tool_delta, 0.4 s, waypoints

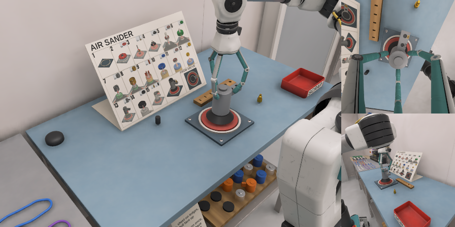R 162 569 841, 4 100 1, 46 -1 -89, 64, tips 0 -39 199, 33 19 200, -33 19 199. Base. Camera 705, -1 62 79, 100 1 0

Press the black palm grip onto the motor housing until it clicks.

R483483447500500499507t500497500i503502500m497502501 B500500500
